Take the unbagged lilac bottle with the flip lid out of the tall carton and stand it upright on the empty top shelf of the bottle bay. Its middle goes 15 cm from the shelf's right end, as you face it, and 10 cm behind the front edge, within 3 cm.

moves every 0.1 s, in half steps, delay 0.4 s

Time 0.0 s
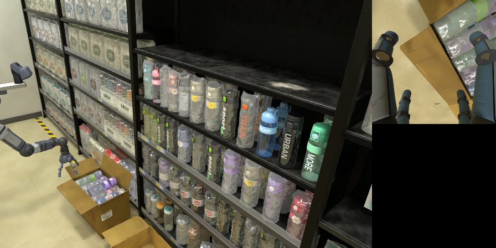C525 R281822723504600501586497448150t500414647i586500647m500586647r414500647e238750674

hold
B503498501
B511494503
B523489505
B534484508
B543479510
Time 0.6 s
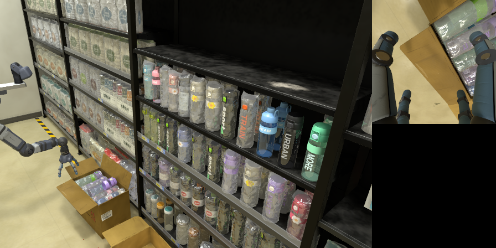C525 R281822723504600501586497449150t500414647i586500647m500586647r414500647e238750674

B550476512
B555474514
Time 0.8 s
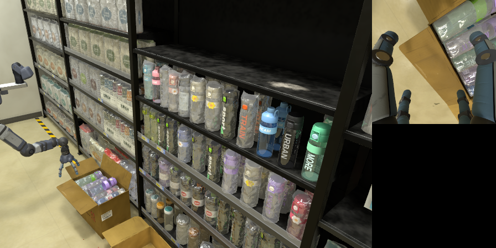C525 R284822724504600501586497449150t500414647i586500647m500586647r414500647e243750675

B558472514
B558472514
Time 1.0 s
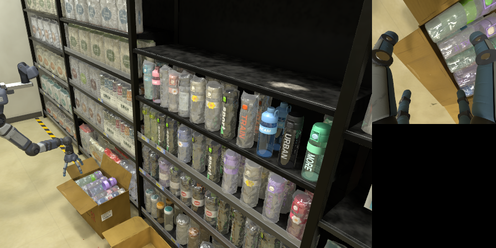C525 R293822728504600501587497450150t500414647i586500647m500586647r414500647e252750678

B556473513
B551476513
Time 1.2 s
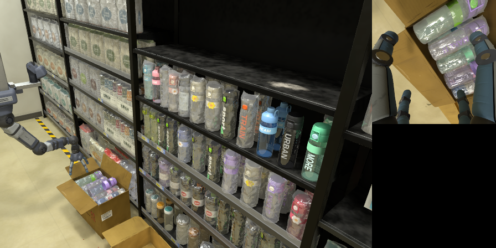C525 R304822732504600501588497452150t500414647i586500647m500586647r414500647e263750682

B544479511
B535483509
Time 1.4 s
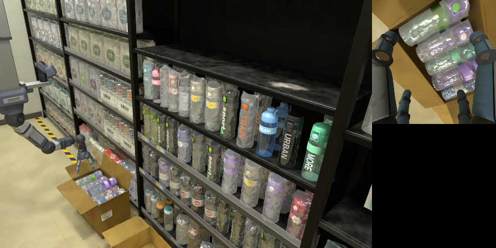C525 R319822739504600501589497455150t500414647i586500647m500586647r414500647e276750687

B525487506
B514493503
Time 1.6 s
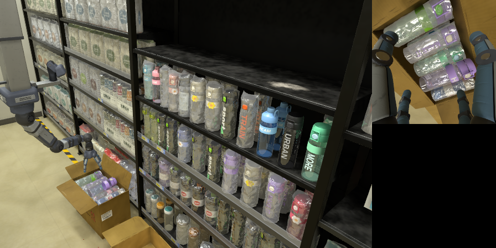C525 R327822743504600501590497456150t500414647i586500647m500586647r414500647e287750691

hold
hold
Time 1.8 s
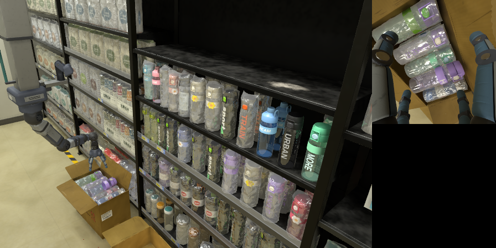C525 R334822747504600501590497457150t500414647i586500647m500586647r414500647e295750694

hold
hold
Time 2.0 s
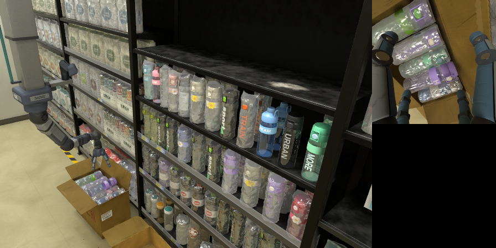C525 R338822748504600501591497458150t500414647i586500647m500586647r414500647e299750696

hold
hold
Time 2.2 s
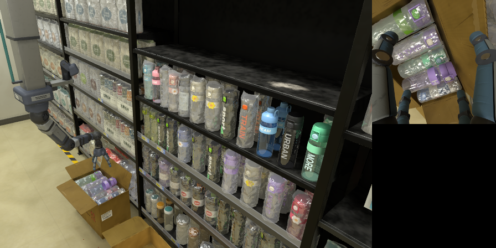C525 R337822748504600501591497458150t500414647i586500647m500586647r414500647e299750696

hold
R503502492504510502500t500503500i497500500m500497500r503500500
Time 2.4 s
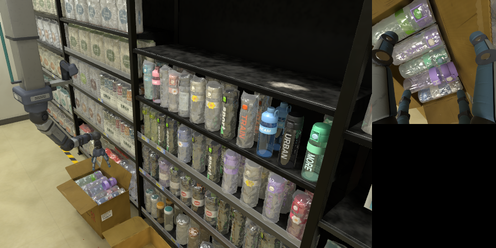C525 R337822748504600501591497458150t500414647i586500647m500586647r414500647e299750695

R509502483506522502500t500505500i495500500m500495500r505500500
R510504467506530502500
R510502463508534500500t500504500i496500500m500496500r504500500e493526444
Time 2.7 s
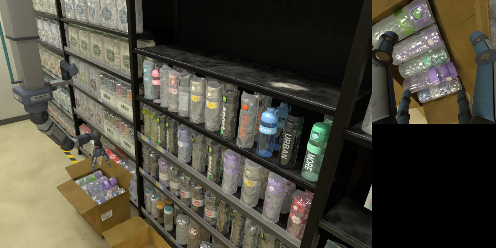C525 R337822748504600501591497458150t500414647i586500647m500586647r414500647e299750695

R508502459508536500500t500503500i497500500m500497500r503500500e489526445
R505504452508536500500t500507502i487500503m500487503r513500503e483520455
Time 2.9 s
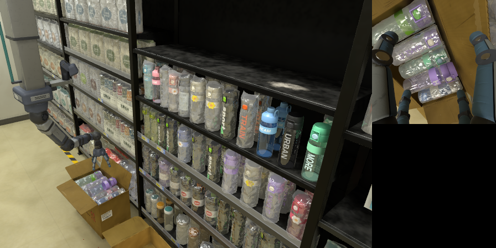C525 R338822746503600503587499451150t500417647i583500647m500583647r417500647e299752692

R503504454508536500500t500499500i500500499m500500499r500500499e482514463
R501504454506536498500t500500501i498500500m500498500r502500500e482512471
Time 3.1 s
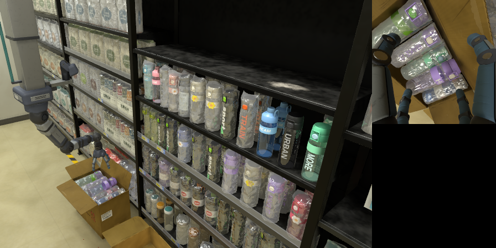C525 R338822744503600505582500443146t500419647i581500647m500581647r419500647e298755686

R505506454506536498500t500513502i482500502m500482502r518500502e482512463
R507510457506536498500t500500499i503500499m500503499r497500499e483516445
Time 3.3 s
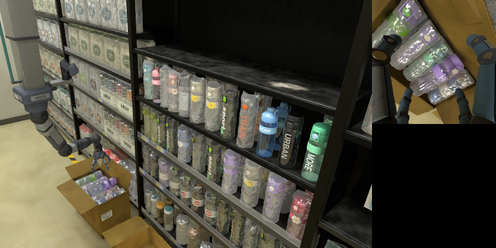C525 R339823739504600507574501432141t500421647i578500647m500578647r422500647e297757681

R508512461504532500500e484514441
R504510468506528500500e487510451
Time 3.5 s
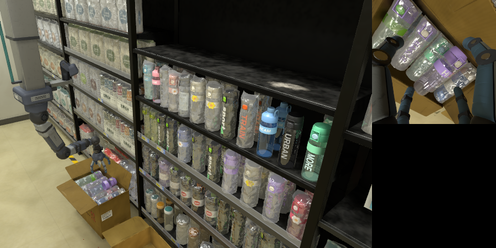C525 R339823734506599509564503423136t500423648i574500648m500574648r426500648e295758678

R502508472506528500500e486508461
R500510470508532500500
